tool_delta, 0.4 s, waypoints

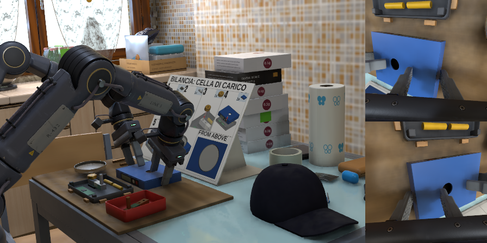R -86 427 1381, -26 89 38, -51 -46 73, 49. L -159 427 1484, 27 89 -38, -51 46 72, 49. Base. Camera 465, -1 20 98, 100 5 0

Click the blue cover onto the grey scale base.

R500512491498500500499 L500488491502500500499 B500500500
